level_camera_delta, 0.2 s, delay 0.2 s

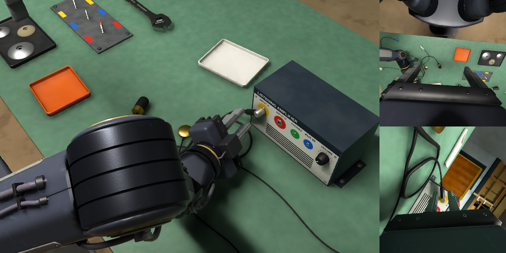R 70 626 508, 55 20 81, -39 -79 47, 24. L -284 316 504, 0 100 0, -63 0 77, 110. Camera 690, -4 78 62, 100 5 0

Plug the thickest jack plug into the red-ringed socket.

R520501517500501501500 L500500500
